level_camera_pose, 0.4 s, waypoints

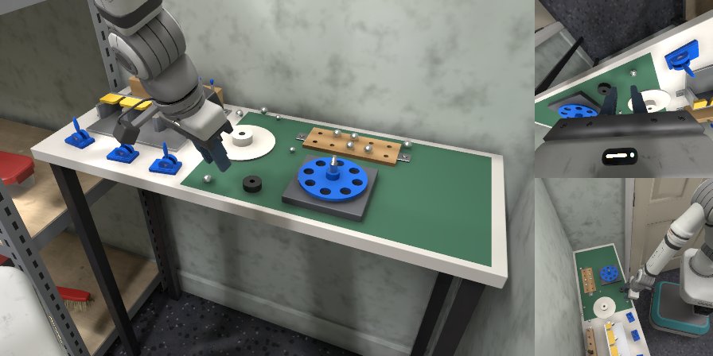R -88 377 551, 25 93 25, -72 0 70, 24. Camera 1192, -1 60 80, 100 2 0
R478594388525593525428500570024

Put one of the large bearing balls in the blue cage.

R472597388526593525430500572024
